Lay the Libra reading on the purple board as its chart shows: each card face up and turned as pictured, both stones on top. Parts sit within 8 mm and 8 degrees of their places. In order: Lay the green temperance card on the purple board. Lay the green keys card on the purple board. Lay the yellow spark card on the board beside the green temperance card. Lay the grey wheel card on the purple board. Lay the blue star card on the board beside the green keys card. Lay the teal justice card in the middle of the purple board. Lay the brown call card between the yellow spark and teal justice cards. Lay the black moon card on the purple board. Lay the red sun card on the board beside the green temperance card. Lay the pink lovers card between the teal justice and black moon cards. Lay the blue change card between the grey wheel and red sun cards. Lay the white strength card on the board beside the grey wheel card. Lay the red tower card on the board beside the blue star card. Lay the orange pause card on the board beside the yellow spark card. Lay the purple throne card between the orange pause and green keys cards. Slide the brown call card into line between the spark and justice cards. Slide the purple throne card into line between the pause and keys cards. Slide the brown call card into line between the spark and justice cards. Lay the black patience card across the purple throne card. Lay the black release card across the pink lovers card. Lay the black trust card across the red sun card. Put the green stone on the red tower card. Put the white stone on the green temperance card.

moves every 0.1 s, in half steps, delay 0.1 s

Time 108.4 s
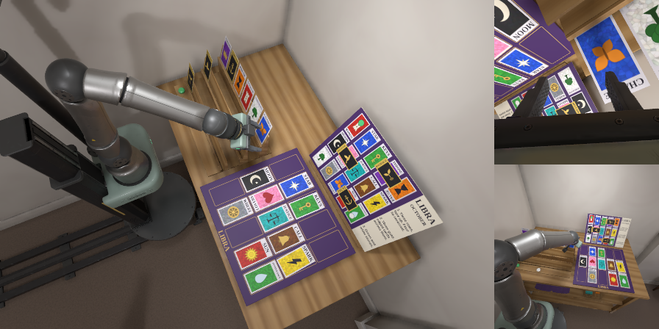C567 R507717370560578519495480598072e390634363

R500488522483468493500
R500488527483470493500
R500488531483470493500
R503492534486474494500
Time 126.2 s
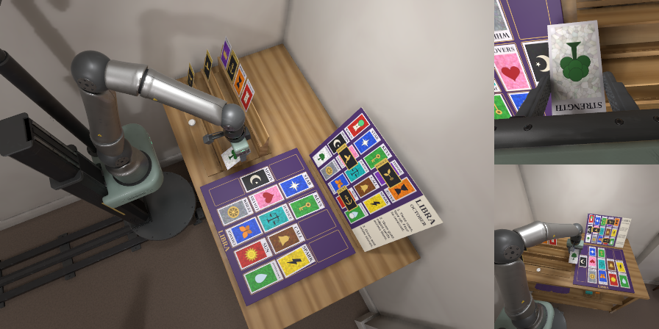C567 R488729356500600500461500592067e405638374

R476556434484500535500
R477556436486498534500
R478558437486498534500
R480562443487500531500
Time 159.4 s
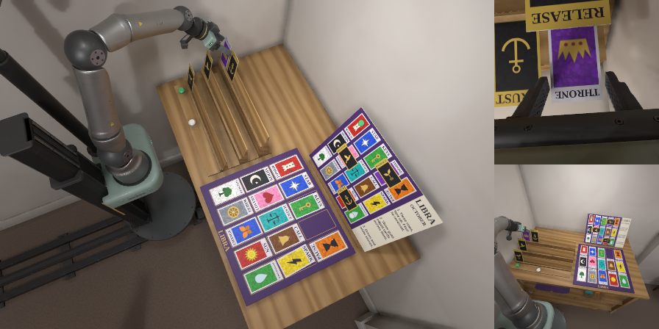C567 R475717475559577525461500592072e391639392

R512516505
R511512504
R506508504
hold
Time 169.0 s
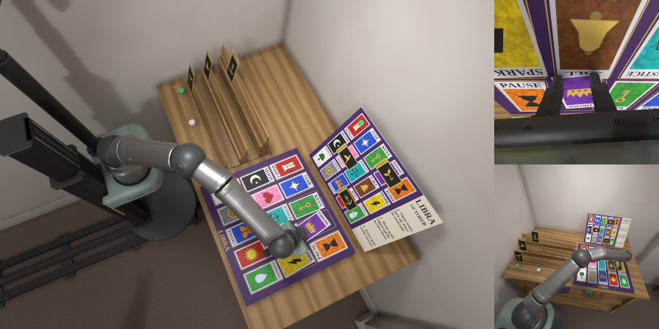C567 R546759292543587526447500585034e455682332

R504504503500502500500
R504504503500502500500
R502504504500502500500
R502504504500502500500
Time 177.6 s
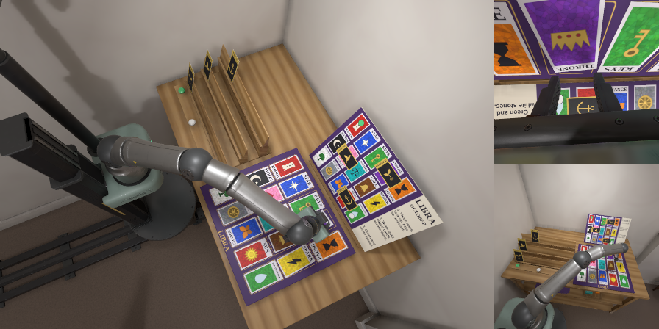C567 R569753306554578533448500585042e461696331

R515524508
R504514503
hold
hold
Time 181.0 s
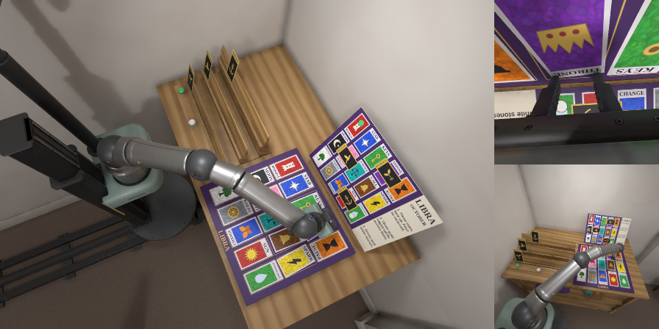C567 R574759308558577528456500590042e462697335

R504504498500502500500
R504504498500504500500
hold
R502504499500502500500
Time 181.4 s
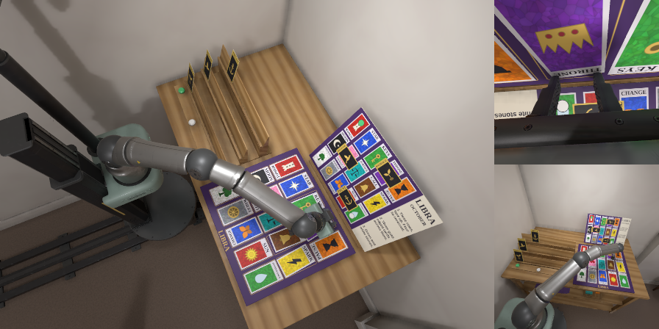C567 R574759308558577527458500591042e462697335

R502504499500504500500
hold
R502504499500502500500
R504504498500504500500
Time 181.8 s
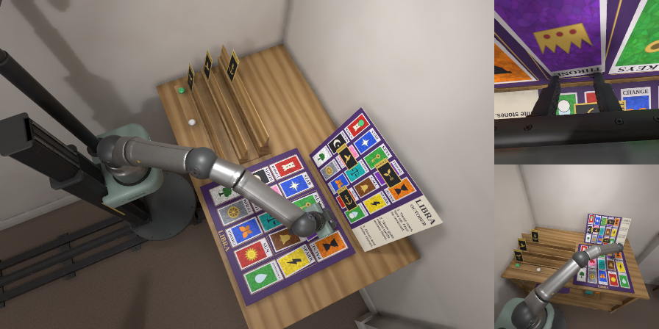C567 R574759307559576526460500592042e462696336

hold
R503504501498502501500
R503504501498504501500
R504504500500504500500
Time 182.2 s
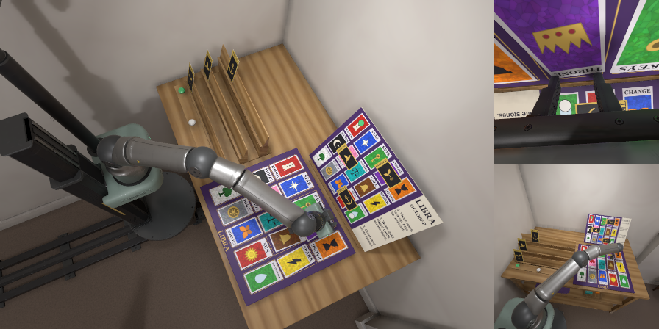C567 R575759307560577525462500592042e462696336

hold
R504504500500502500500
R504504500
R506504499500502500500
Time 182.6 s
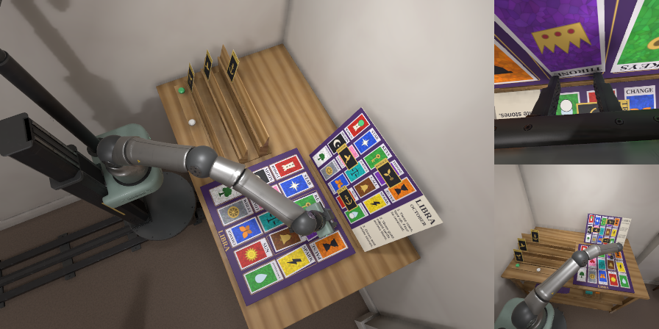C567 R575759307560576523464500593042e462696337

R506504499
R504504500
R503502501
R503492501
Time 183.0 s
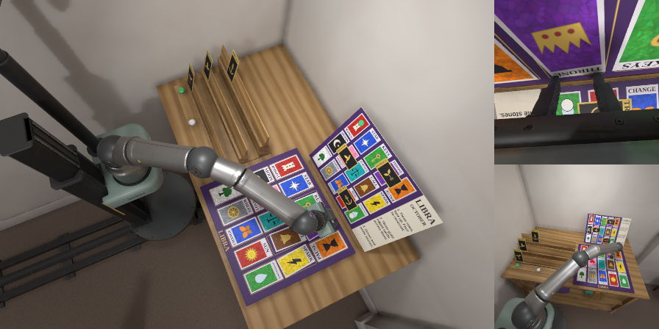C567 R576759307560576523464500593042e463697337

R502482499
R500484500
R499494498
hold
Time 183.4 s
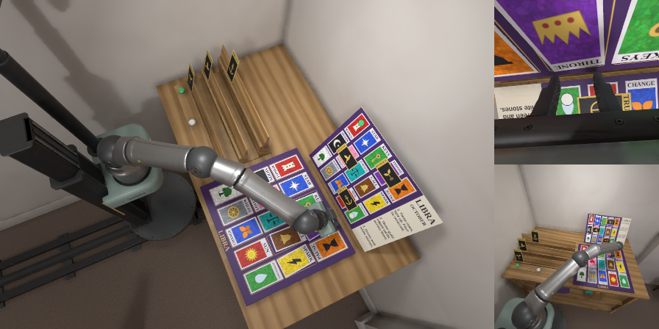C567 R576756307560576523464500593042e462696337

hold
R484488495
R464480486499500503500
R441482476498500505500
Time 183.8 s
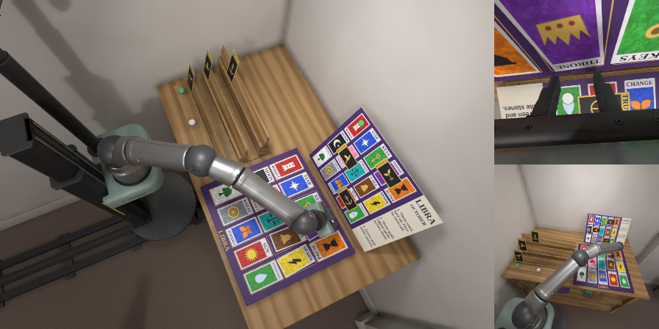C567 R572754306560577523465500594042e461691337

R423498467497500508500
R412500463496500511500e472444507
R412502463495500513500
R412500463495500516500
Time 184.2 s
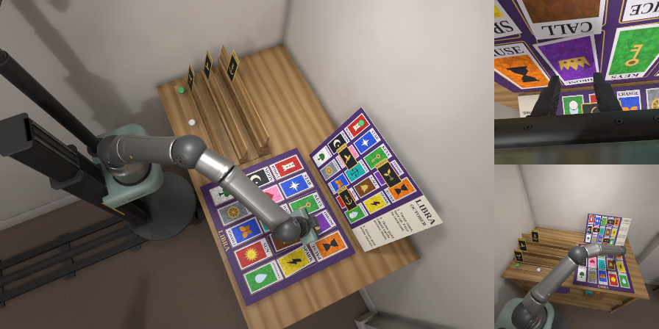C567 R554753298554582520465500594042e454678338

R414496462494500514500
R426502468496500511500
R441510476499500507500
R465520484
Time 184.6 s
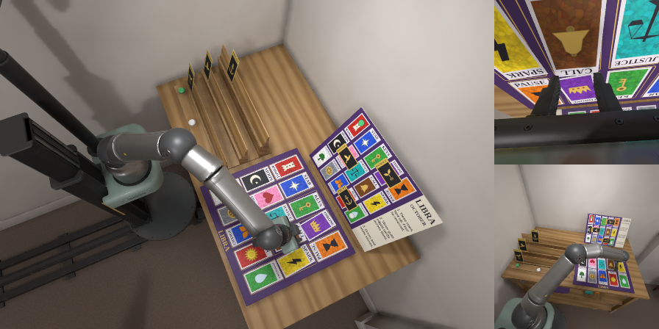C567 R538754291548586518465500594042e448670338

R486522494499500503500
R496516497
hold
hold
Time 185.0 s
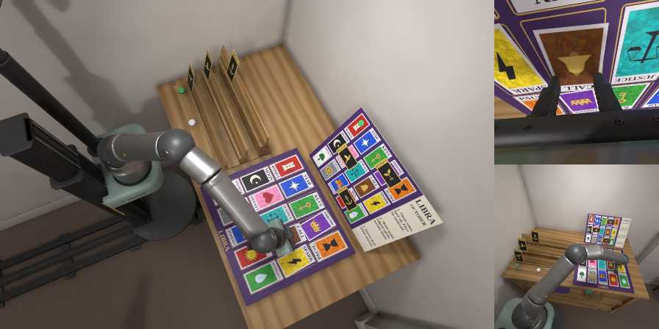C567 R536757290547587518465500594042e448671337

hold
R501506502
R501510502
R500510500
R499508498
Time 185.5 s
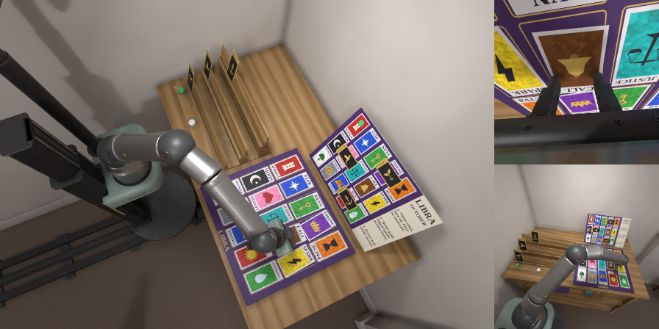C567 R536758290547587518465500594042e449671337

R500506500
hold
R500504500500498500500
hold
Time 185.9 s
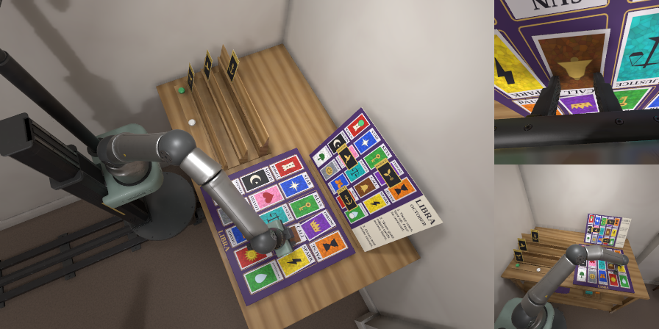C567 R536759290547587518464500593042e449671337

R497504499500498500500
R497504499500496500500
R496504500
hold
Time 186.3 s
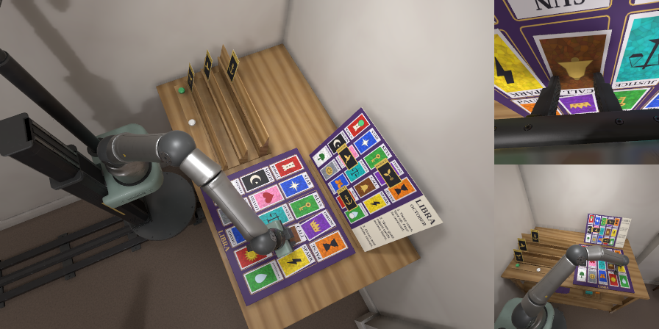C567 R536759290547586519463500593042e448672336

R496504500499496503500
hold
R497504499500496500500
R496504500
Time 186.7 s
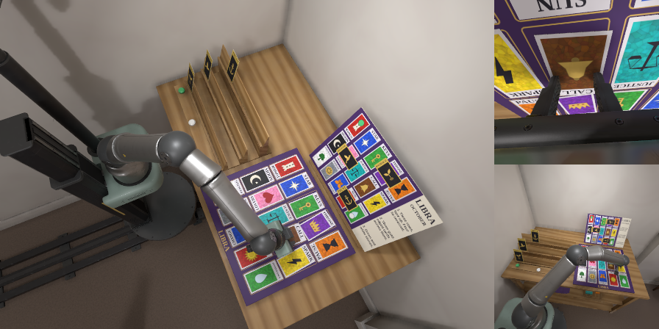C567 R535759290546586520460500592042e448672336

R495504498500498500500
R495504498499496503500
R495504498
R493504499
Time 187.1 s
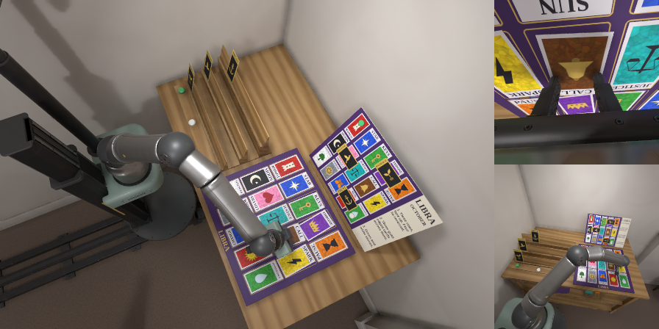C567 R534759290545587521458500591042e448672335

R495504498500500500500
R497502499
R500492500
R500482500e500494509
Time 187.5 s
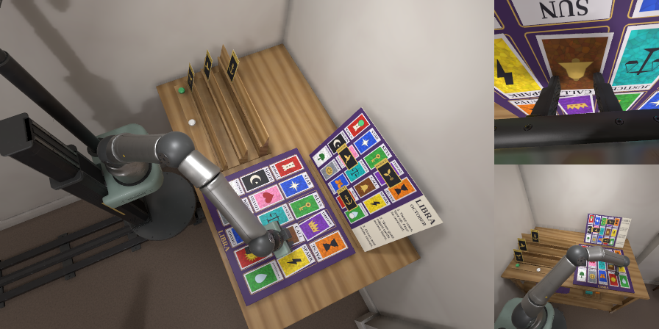C567 R534758290545587521458500591042e448671335

R500484500
hold
R500500500
hold
R498496501
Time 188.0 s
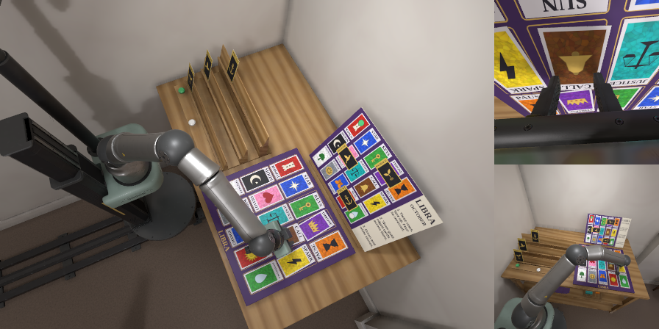C567 R533756290545587521458500591042e448670336

R489478510
R475458521
R460448545
R453452559501500497500
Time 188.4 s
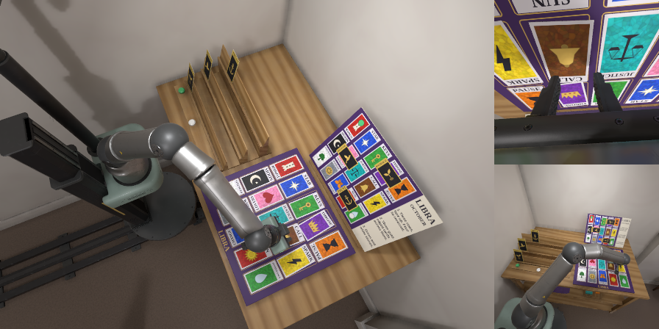C567 R528749295546587521459500591042e442662341

R469470542e472464538
Re504498530
R501502502501500502530e517512521
R487490522e491486522
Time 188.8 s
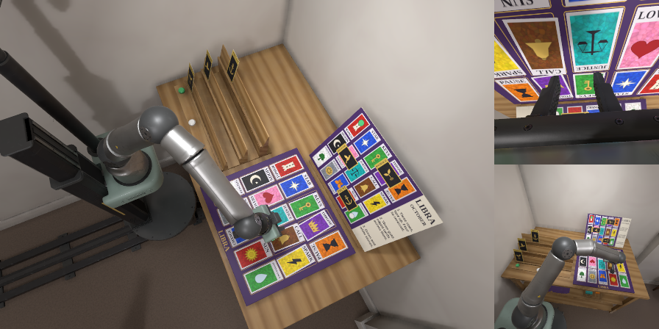C567 R524745300547586521459500591042e439658348

R467474559e454454534
R452466582501500497500e430442544
R451468589
R451472591502500499500
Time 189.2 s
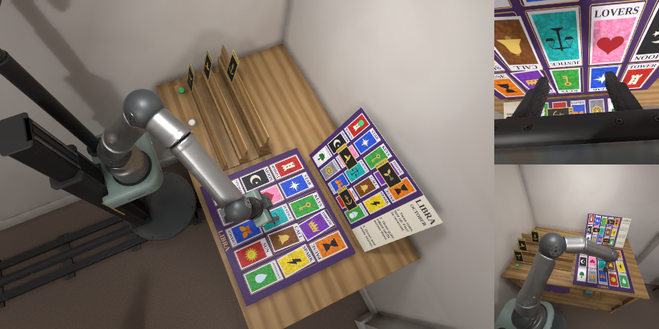C567 R515739316548585521459500591072e426647356

R452474593502500499500
R452478593501500497500
R454480592
R454480592502500499500
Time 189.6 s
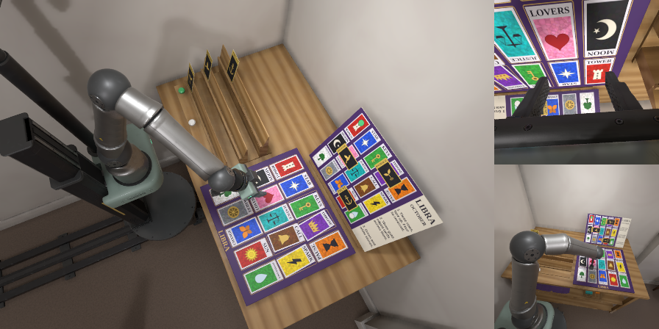C567 R504733337550584522459501591072e407638362

R455482594502500499500
R453484595502500499500
R453484595501500497500
R452486593501500497500
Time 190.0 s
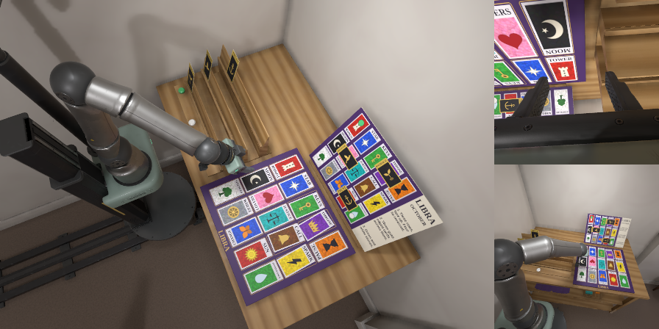C567 R494730358551583522460501592072e388634360

R451488596
R453490595502500499500
R451490594
R450490592502500499500
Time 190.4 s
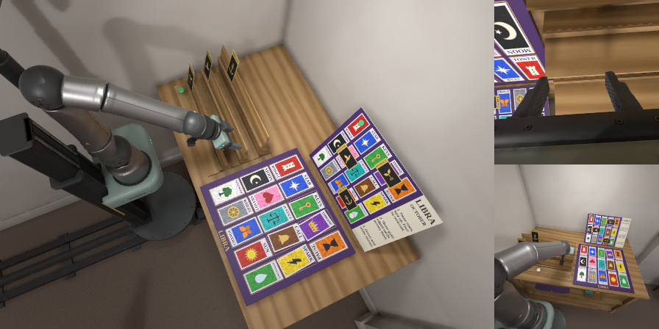C567 R483727379552582523460500592072e375633357

R449492590503500496500
R447494591
R445496592502502499500
R444496590502502499500
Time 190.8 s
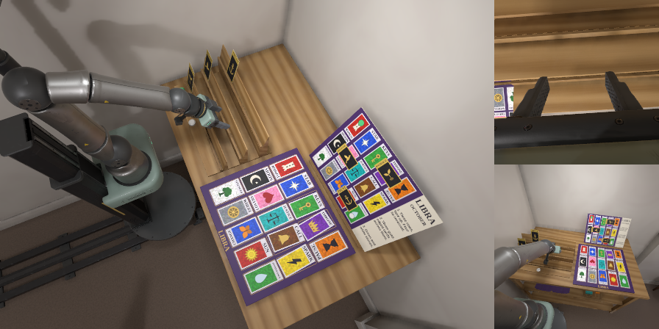C567 R471726399554581523460501592072e366633357

R442498589502500499500
R440500590501500497500
R440502590501500497500
R439504588504500498500
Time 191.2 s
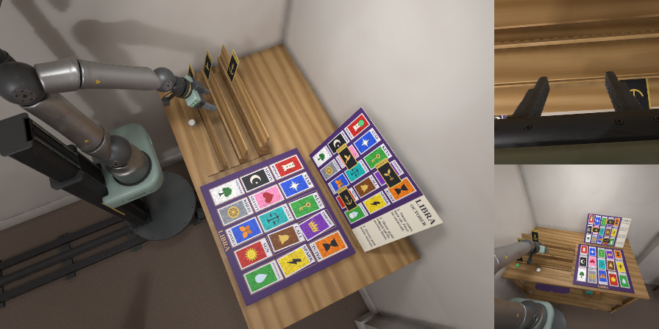C567 R458726419556580523461501592072e359634362

R438504587
R435508586502500499500e483504524
R435510584501500497500
R435514584
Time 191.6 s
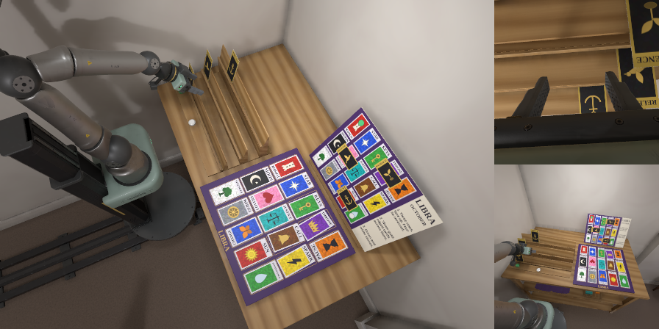C567 R444727438558578524461501592072e354636369

R434520582502500499500e501502533
R443524575e520498530
R460530563502500499500e520502539
R485534546e517504543
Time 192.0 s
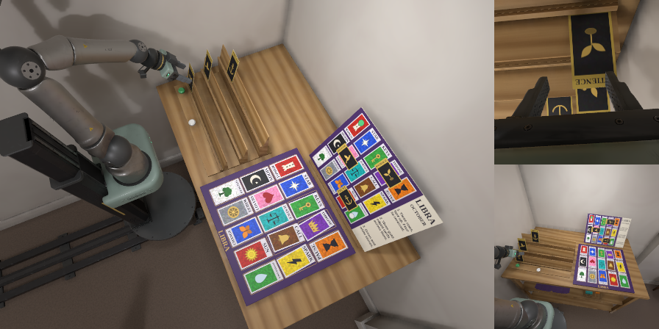C567 R432732454559577524462501592072e356636377

R505532524e519504538
R510520511e513502522
R504508504e506500508
R500502500
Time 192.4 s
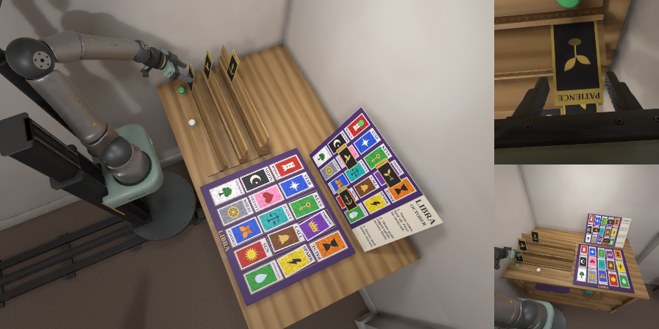C567 R433737457559577524462500592072e358637383

hold
hold
R503504501
R506512504
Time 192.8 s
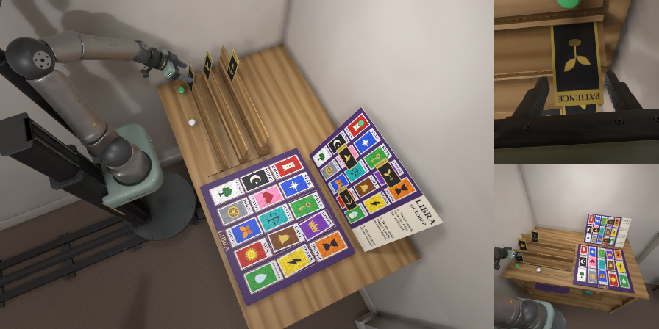C567 R433737457559577524461500592072e358637384

R510516506e504504518
R512514505e511502517
R508508503e507502510
R503504501
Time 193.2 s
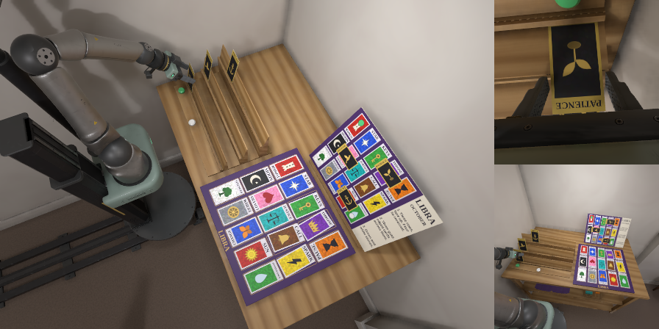C567 R435740458559577524462500592072e359638387

hold
hold
R500500500500500500494
hold
hold
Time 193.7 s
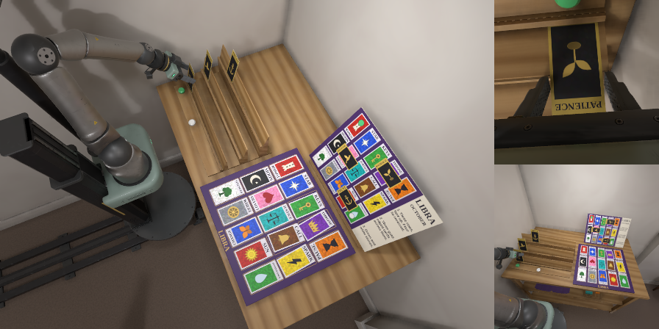C567 R436741458559577524461500592067e359638387

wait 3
R500478500
R497456499
R496456493
R496466491e552482443
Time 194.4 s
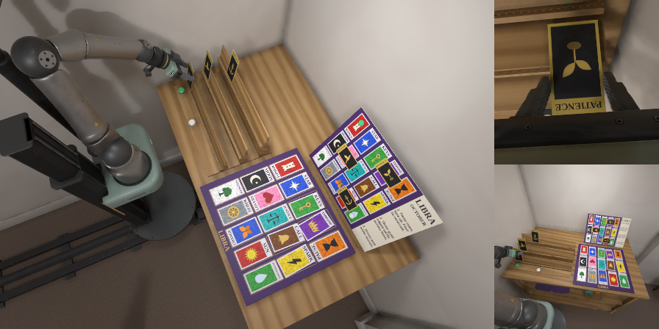C567 R435734458559577525461500592067e364635379

R497474486498498501500e517490462
R503472479e458502483
R508468467496494500500e448504477
R522470454492492502500e464502469
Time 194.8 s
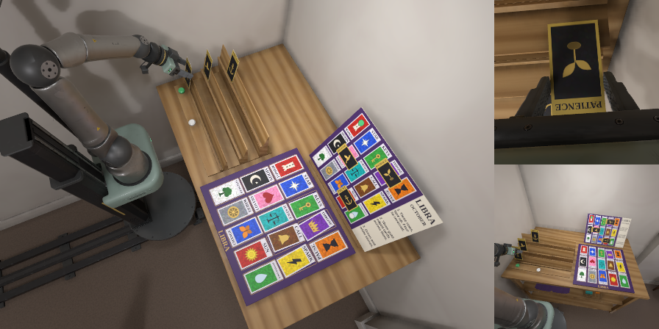C567 R435728454558578524460501592067e361634372

R525472447491492504500e473502469
R534474434487488504500e486500462
R550476417483482506500e501498462
R559482412479480508500
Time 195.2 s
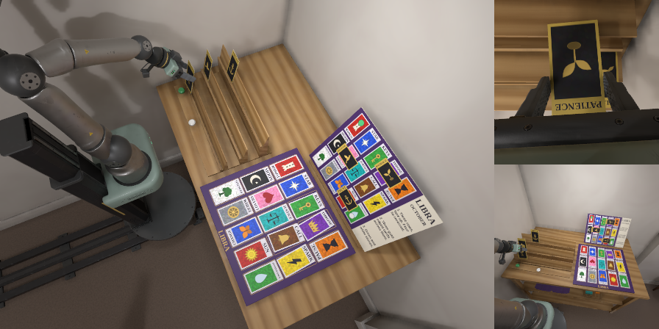C567 R442722440553582523451507587067e358634364

R561486412479478508500
R564490412479478508500
R565492414479480506500
R567496415479480506500
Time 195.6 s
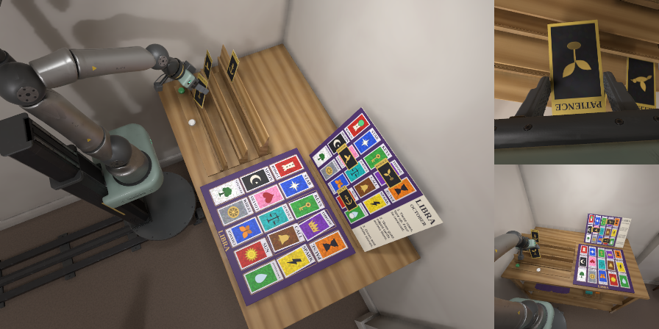C567 R454719424545587519439515577067e362634360

R568498417479480508500
R569500419479480508500
R571502418479478508500
R571506418481478507500
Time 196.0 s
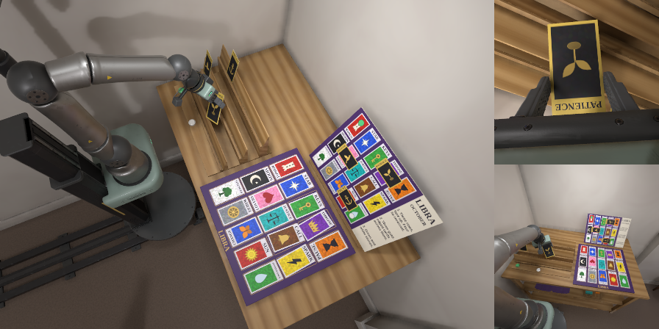C567 R471718403536593510425523562067e374633362

R572508420480480505500
R573508421479480506500
R574508423479480508500
R574512423479480508500
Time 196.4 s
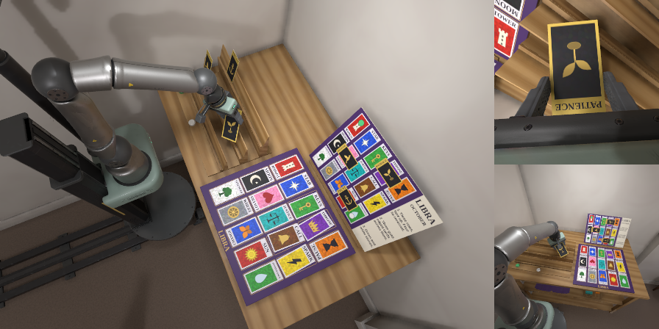C567 R487720385529596501414526545067e389634364

R573514421479480506500
R575514422480480505500
R574516423481478507500
R574518425479478508500
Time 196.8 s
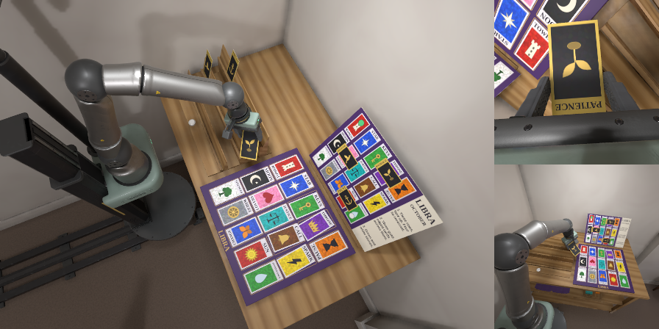C567 R504723368524597491407526526067e406638365

R574520425479480506500
R574520423480480505500
R574522423481480507500
R574524423479480508500
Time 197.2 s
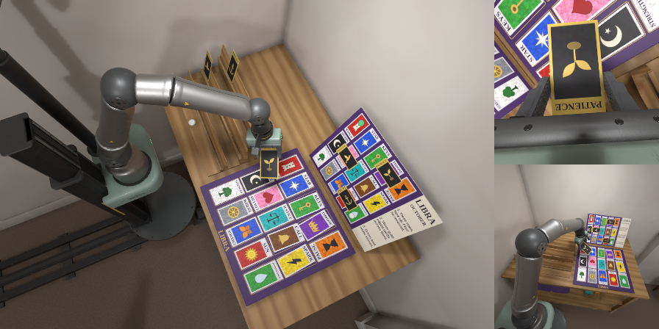C567 R520728351521596480403522507067e424646363

R572526424479480506500
R572528424480478505500
R570530425480478505500
R568534426480480505500
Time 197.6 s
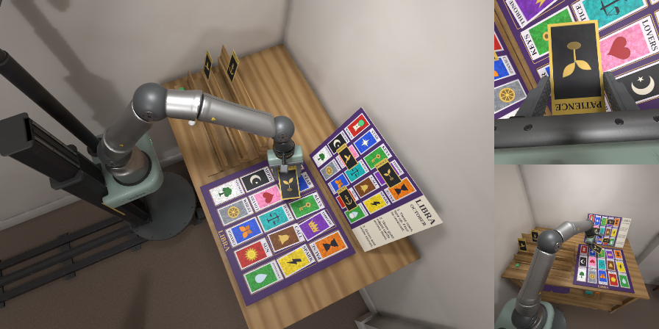C567 R536734334519593469402516488067e440657359

R567536424480480505500
R565542423479478508500
R562546427479478508500
R556554432482480504500
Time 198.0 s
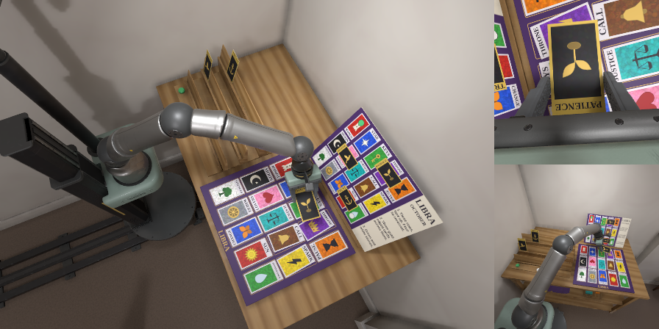C567 R551743317519589458405506470067e454674354

R547558441484484504500
R530552461489490501500
R515542481496494500500
R504520496
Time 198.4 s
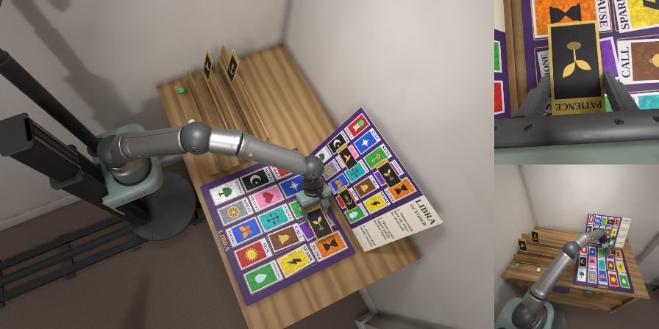C567 R559754305521585452408500460067e460685350

R503508501
R501500502499500498500
R500500500
hold
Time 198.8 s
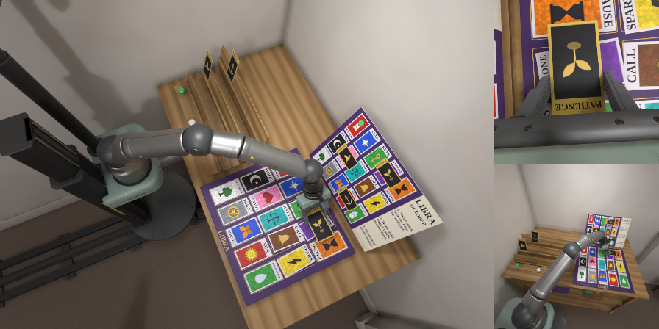C567 R560756305522585451409500459067e461685350

R500500500
R500508500
R500516500
R500512500
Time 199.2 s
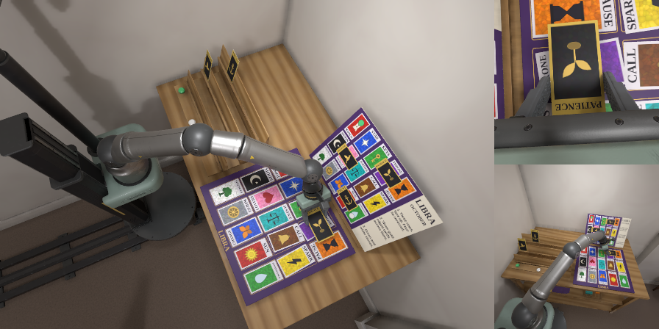C567 R560757305522585451409500460067e461686350

R500504500500500500509
hold
hold
hold
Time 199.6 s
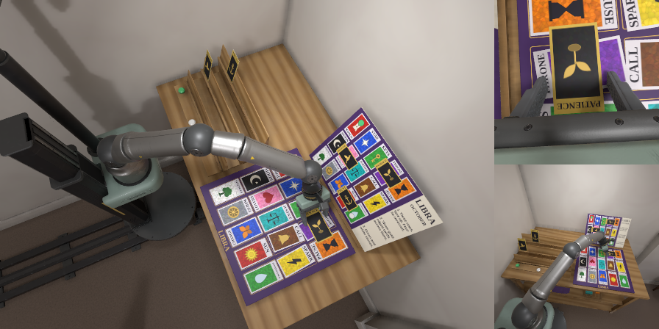C567 R560758305522585451409500460076e461686350

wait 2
R499476503
R495450512502502499500
R483436538505508497500
R469438563512512496496
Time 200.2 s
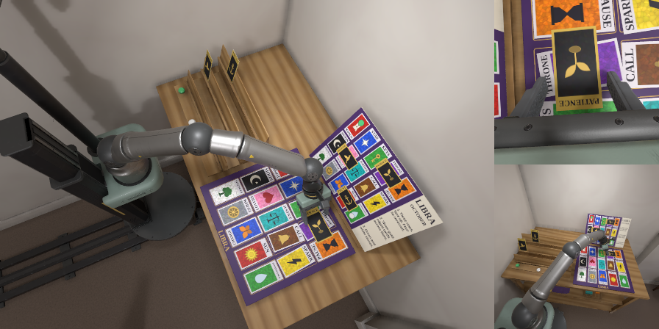C567 R559751307521585452408501461076e458681352

R458440577515516495500
R449448581519520493500
R443456584521522492500
R440460581521522494500
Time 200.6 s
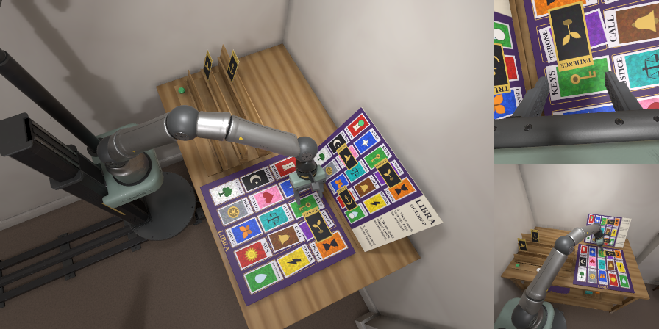C567 R549739324520589460404510474072e447665358

R437462580521522494500
R434466582521522494500
R430468579521522492500
R429470578521522492500
